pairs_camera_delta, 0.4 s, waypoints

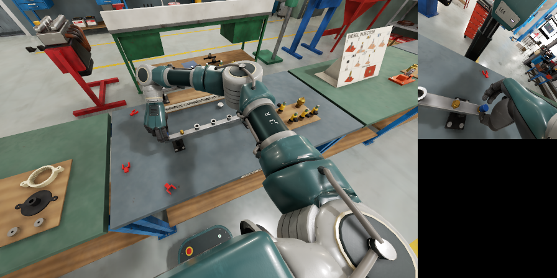R -179 -19 578, 0 60 80, 7 80 -60, 25, tips 15 26 124, 24 67 125, 6 67 125, -10 40 66, -22 39 59. Base. Camera 553, 0 -59 -80

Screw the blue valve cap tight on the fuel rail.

position x=-1 y=-2 z=+0 rotation rx=+0.7 ry=-17.7 rz=-25.2 middle middle_x=+0 middle_y=+0 middle_z=+0 ring ring_x=+0 ring_y=+0 ring_z=+0 little little_x=+0 little_y=+0 little_z=+0 | base forward=+0 left=+0 turn_left=+0.0
